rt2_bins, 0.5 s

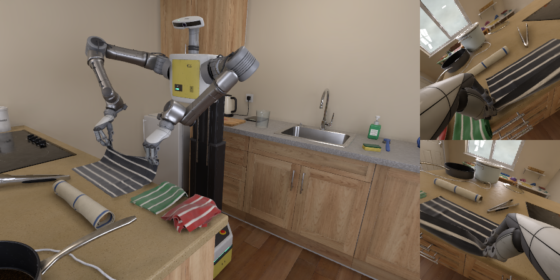R 570 -107 1005, -6 29 -96, 100 0 -7, 0, tips 17 44 135, 25 54 136, 7 54 136, -11 51 131. L 571 236 1006, -6 -6 -100, -100 0 6, 0, tips 18 -45 135, 27 -55 136, 6 -54 136, -11 -52 132. Base. Camera 1222 1023 1400, -77 -58 -28, -61 79 4

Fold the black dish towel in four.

0 151 128 140 128 160 127 254 128 128 128 128 128 128 128 128 128 128 128 128 151 129 140 127 160 126 255 128 128 128 128 128 128 128 128 128 128 128 128 128 128 128
